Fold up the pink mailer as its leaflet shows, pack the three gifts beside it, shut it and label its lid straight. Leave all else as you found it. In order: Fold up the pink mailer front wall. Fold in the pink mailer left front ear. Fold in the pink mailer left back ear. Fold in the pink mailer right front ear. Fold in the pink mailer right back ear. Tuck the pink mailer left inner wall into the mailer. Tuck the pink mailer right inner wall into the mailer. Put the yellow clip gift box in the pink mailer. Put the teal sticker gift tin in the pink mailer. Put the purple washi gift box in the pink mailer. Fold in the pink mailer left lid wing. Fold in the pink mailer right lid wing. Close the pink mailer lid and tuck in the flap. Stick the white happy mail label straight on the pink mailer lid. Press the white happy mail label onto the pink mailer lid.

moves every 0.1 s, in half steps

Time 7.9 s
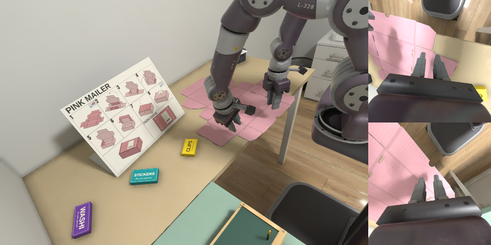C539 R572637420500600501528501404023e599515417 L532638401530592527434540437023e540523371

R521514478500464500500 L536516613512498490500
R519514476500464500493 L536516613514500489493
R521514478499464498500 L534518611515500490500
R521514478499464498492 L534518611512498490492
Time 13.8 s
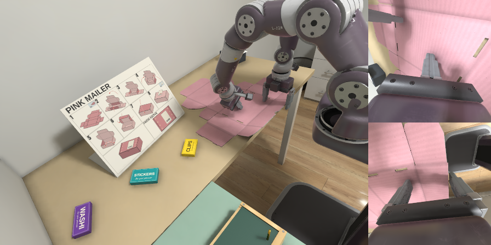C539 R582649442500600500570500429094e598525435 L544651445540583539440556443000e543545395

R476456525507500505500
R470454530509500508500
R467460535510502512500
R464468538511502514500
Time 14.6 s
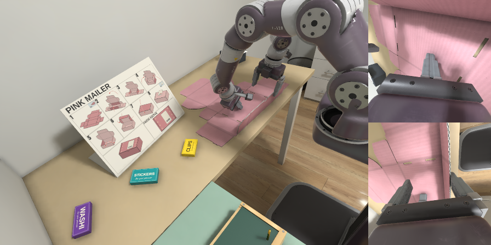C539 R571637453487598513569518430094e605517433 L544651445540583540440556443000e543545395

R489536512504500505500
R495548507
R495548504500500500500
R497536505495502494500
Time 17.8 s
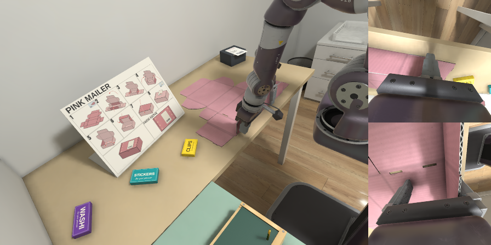C539 R570652454502600498570497429093e593531443 L539645399485598515429500430000e561524374

L490516557
L471510563500500497500
L472504570500500487500
L484504575501500479500
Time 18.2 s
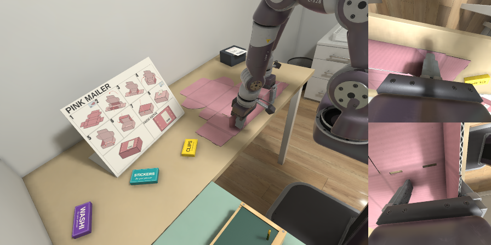C539 R570652454502600499570498428093e593531443 L536647411488598515429502430000e554525387

L503502573500502474500
L519502567497502471500
L537502555497502474500
L550500545499502480500
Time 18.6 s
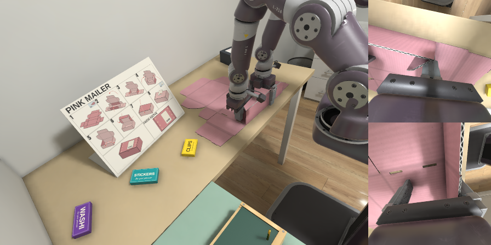C539 R570652454502600499569498428093e593531442 L538648422505599513430513430000e547526400

L544496529501502489500
L534498513
L527500504
L525500502
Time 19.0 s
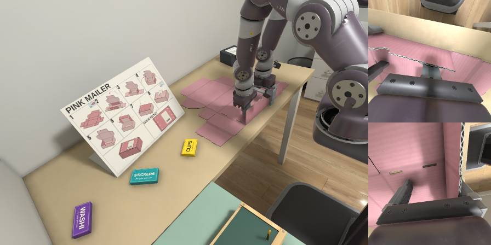C539 R570652454502600499570498428093e593531442 L548648426512598513430517431000e551526402

L517500502499500498500
L510500500
L486496501496500501500
L462490500494500505500
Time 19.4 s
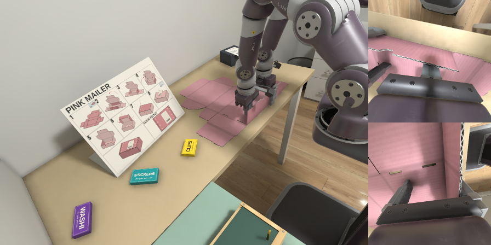C539 R570652454501600499570498429093e593531442 L549647426512599512430517431000e552525402

L443486490492500509500
L435484478489500512500
L435484468486500514500
L435486468486500514500
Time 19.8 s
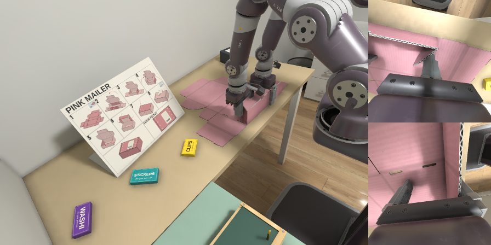C539 R570652454502600499570498429093e593531443 L538644423506600506429508430000e548523399

L432494483490500510500
L426502504
L421510521
L419514530
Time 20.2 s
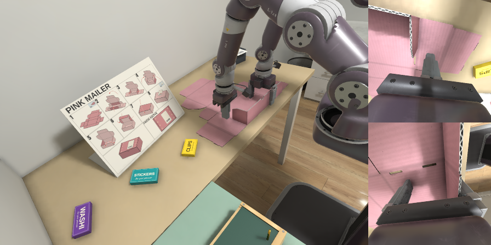C539 R570652454501600499570498429093e593531443 L523644421501600500429501430000e542526397

L415514536
L415514539
L417516537
L421518536
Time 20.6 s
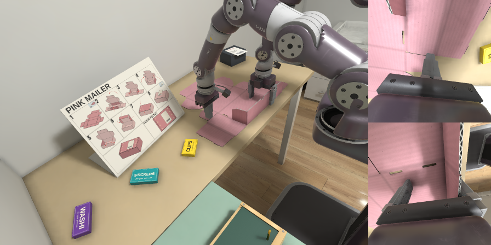C539 R570652454501600499570498429093e593531443 L505646429501600500429500430000e535536398

L448526525
L479532515
L502526512
L510512512
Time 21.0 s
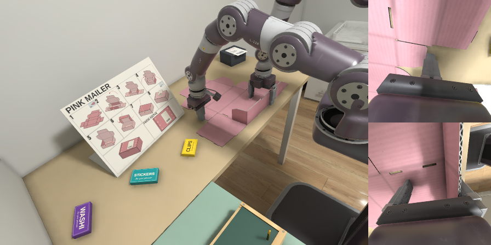C539 R570652454502600499570498429093e593531443 L499651432501600500429500430000e531544399

L510504512
R502522496491500492500
hold
L509504508
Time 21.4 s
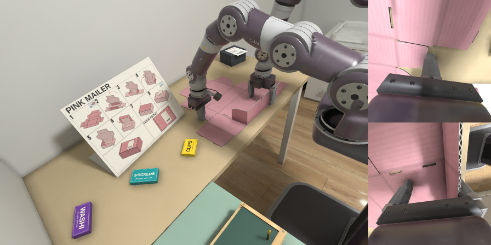C539 R570652454502600499570498428093e593531443 L499651432499600499429499430000e532544400

hold
L508500506
L508498506
L506490508
L508484506
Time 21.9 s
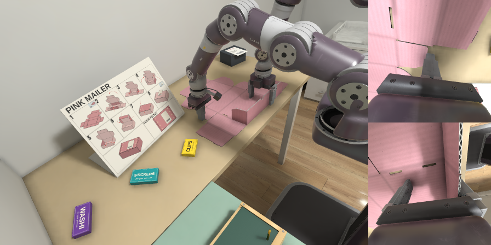C539 R570652454502600498569498428093e593531443 L499651432499600499429499430000e532544400

L510478510
L512474511
L513472513
L516470516
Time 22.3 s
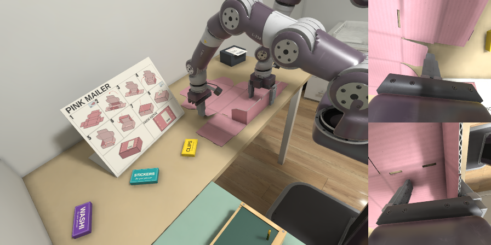C539 R570652454502600498569498428093e593531443 L500645433499600500429499430000e534539399

L518472519
L521474519
L523478522
L522482521
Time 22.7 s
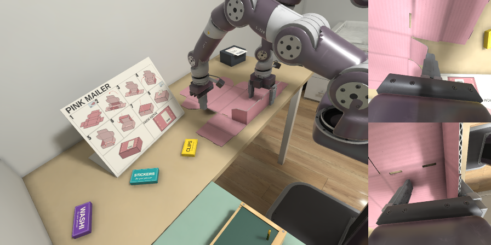C539 R570652454502600498569498428093e593531443 L503639436499600500429499430000e537535400

L505492506
L484502484
L472520472
L467536470
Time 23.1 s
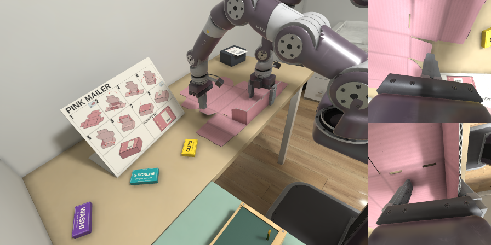C539 R570652454502600498569498428093e593531443 L501639434500600500429500430000e535535398

L478552479
L491556492
L505536509
L515508519
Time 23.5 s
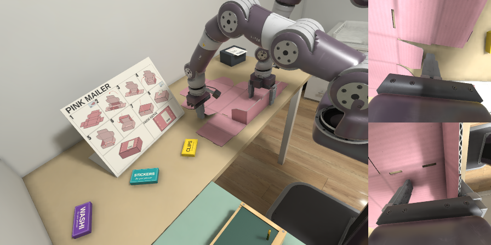C539 R570652454502600498569498428093e593531443 L499648432500600500429500430000e532542399

L526476528
L535458536
L546462547
L553476555
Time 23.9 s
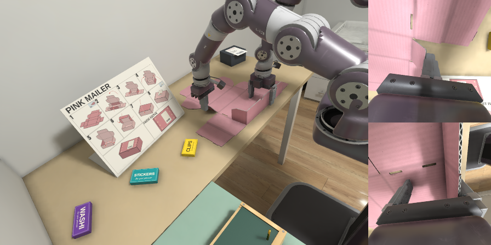C539 R570652454502600498569498428093e593531443 L505641438500600500429500430000e537537401

L550490555500498500500
L545498548
L540512542
L535524536
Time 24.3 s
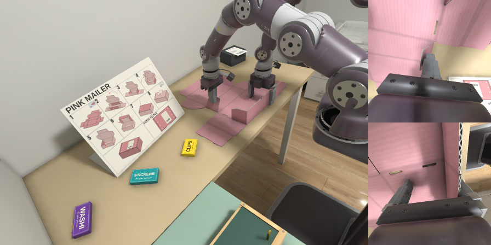C539 R570652454502600498569498428093e593531443 L515641448499600500429499429000e544538406

L526532528
L519536520
L510530512
L505522506
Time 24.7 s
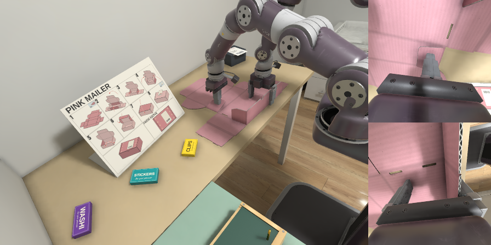C539 R570652454502600498569498428093e593531442 L519646452500600500429500429000e546544410

L503518503
L503518503
hold
hold
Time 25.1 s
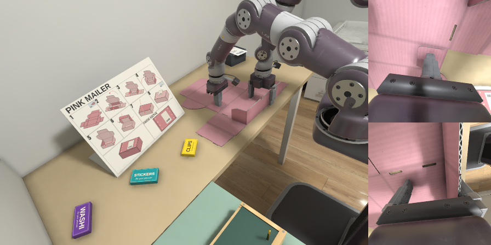C539 R570652454502600498569498428093e593531443 L520649453500600500429500429000e546545411

hold
L498482491
L498460478
L500454462
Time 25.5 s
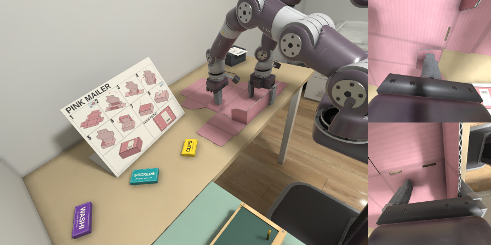C539 R570652454502600498569498428093e593531442 L520644450500600500429500429000e546541409

L506462451499506498500
L531462449499530498500
L554456456500556500530
L556456461498570501500
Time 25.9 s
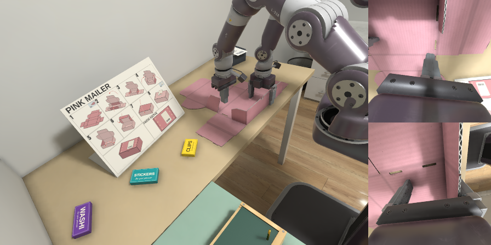C539 R570652454502600498569498428093e593531443 L528636439499600501413500450012e549527403

L546460465497572500540
L531468469497574500533
L526474471499574498537
L527482473499574498500
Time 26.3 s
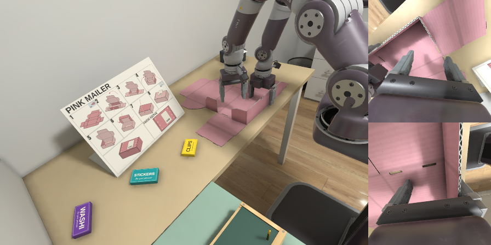C539 R570652454502600498569498428093e593531443 L535629432499600501400499500077e554518398

L529488476497574500517
L532496479497572500500
L533502483497572500500
L531516490497572497500
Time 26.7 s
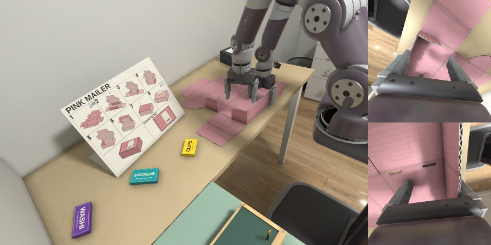C539 R570652454502600498569498428093e593531443 L542629428499600500414499551094e558514396

L527532496496568495500
L520552499496544495500
L513566503
L505578506
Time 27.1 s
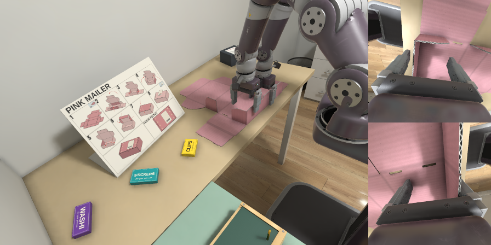C539 R570652454502600498569498428093e593531443 L546640428502600498430502571094e558520401

L502580506
L499560506499498498500
L497536505496500495500
L494524505496500495500
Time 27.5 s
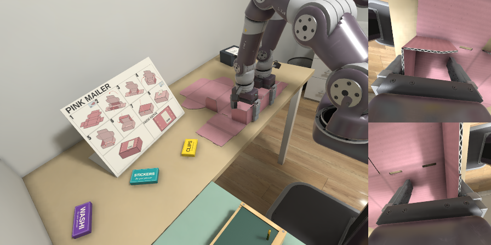C539 R570652454502600498569498428093e593531443 L546651429504600496430505571093e555530407

L495520504496500495500
L496520501
hold
hold
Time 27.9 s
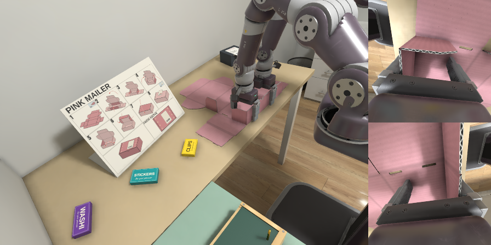C539 R570652454502600498569498428094e593531443 L546651429503600497430504571093e555531408

R503500497496498495500 L496522501
R507480502499496498500 L496524501
R528460528501496502500
R553454558503498503500 L497524500
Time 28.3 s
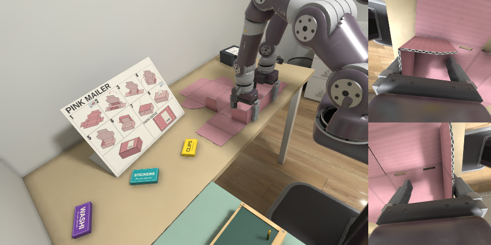C539 R574647457500600500571500429094e596527443 L545651429502600498430503571092e555530407

R560464573
R547476573
R520486566
R494490559
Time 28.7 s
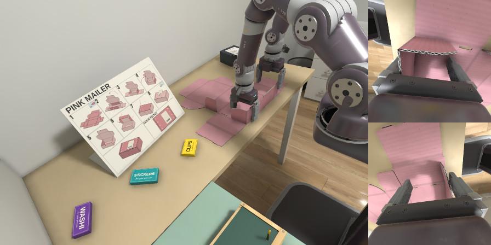C539 R582642471499600500571500429094e605522451 L545651430502600498430503571093e555531407

R468496539
R450500518
R439500501
R437500490
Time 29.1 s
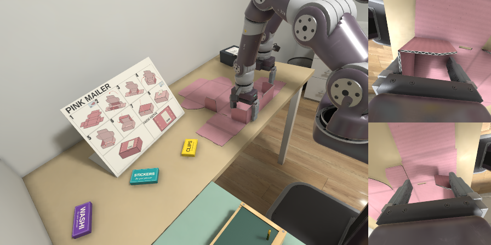C539 R573641474500600500571500429094e602525451 L545651430502600498429503571093e555531407

R443502474
R454502463
R470502454
R485500453
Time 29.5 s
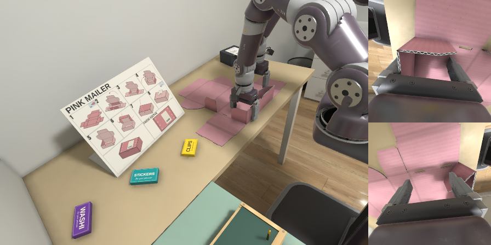C539 R565641466500600500571500429094e597527446 L545651430502600498429503571093e555531408

R498500460
R506502469
R509502477
R509502480
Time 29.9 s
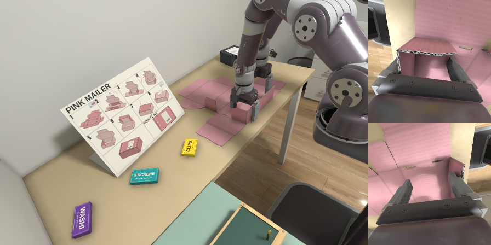C539 R566641460499600501571501429093e597525443 L545651430502600498429502571094e555531408

hold
R501502494
R494502518
R487502541
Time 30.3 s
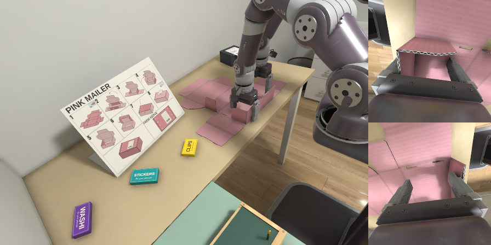C539 R566641462500600501571501429094e597524443 L545651430502600499430502571093e555530407

R497502559
R516502564
R537496560
R546492553500506500472
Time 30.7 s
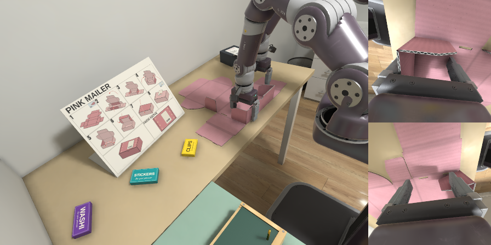C539 R569641472500600500571500429094e600526450 L545651430502600499430502571093e555530407

R541492549502530499500
R527496548502556499460
R514498545502570499472
R507498543500574500461
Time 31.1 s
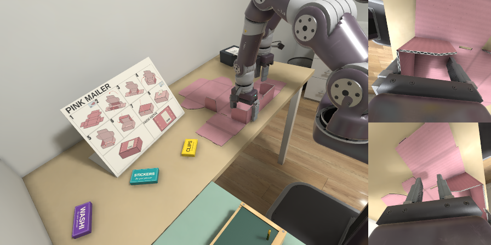C539 R576640483500600500538500407023e605526455 L545651430502600499430502571093e555530407

R501500543500572500500
R497504544500572500497
R490506542500572500500
R482508541500572500495
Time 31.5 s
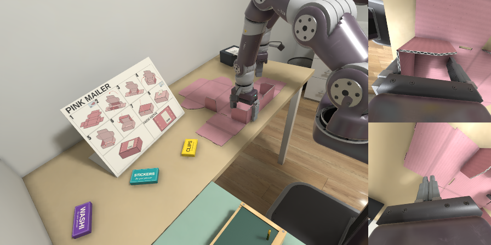C539 R575640492500600500486500401000e606529459 L545651430502600499430502571093e555530407

R476510540500572500500
R472514538500572500500
R474518534500574500500
R477522529500568500500
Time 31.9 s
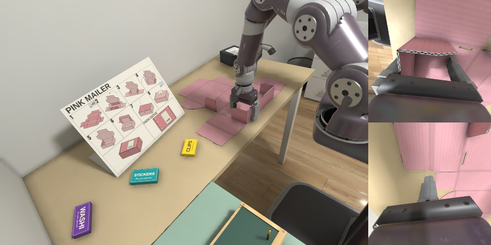C539 R570643499500600500439500421000e604536463 L545651430502600499430502571093e555530407

R482530522500544500500
R487536513
R492540506
R494538499
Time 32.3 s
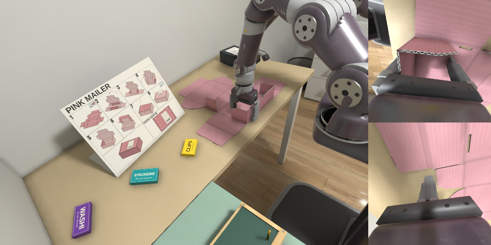C539 R568650501500600499429500430000e602544465 L545651430502600499430502571093e555530407

R491524495
R487510490
hold
R495500497
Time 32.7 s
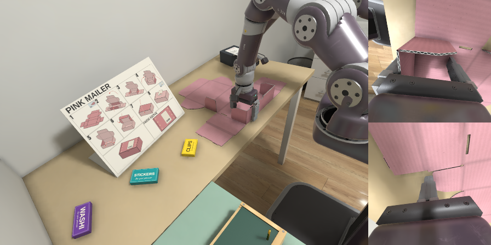C539 R567652500500600500429500430000e601546465 L545651430502600499430502571093e555530407

R497500500
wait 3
R497502500
hold
R497504500
hold
hold
R491500502500498500500
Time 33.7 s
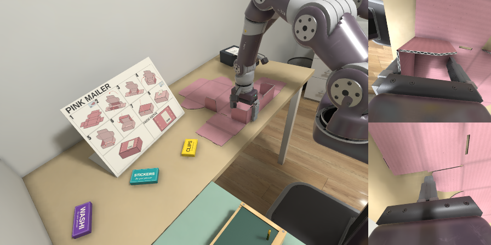C539 R567652500500600500429500429000e600546465 L545651430502600499430502571093e555530407

R487494506
R487488506
R490482503 L502524496491500492500
R490476500
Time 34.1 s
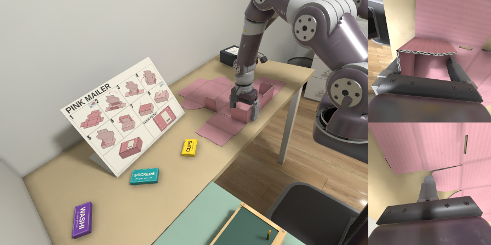C539 R565651500500600500430500429000e600546464 L545651430502600499429502570094e555531407

R490472498
R488468495
R485468491
R483468488
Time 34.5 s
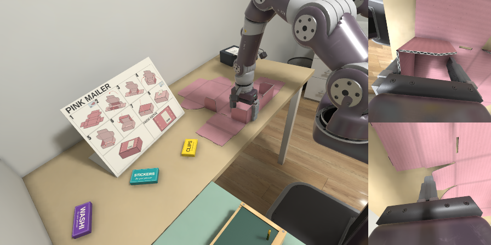C539 R564644499500600500430500429000e600541463 L545651430502600499429502570094e555531408

R480470488
R477474485
R480478485
R498488501500500500500
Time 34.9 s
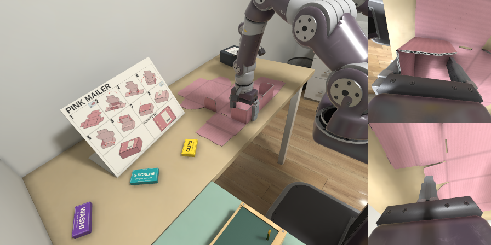C539 R560639496500600500430500429000e600538460 L545651430502600499429502570094e555531408

R518500522
R529520533
R529540533
R518554522
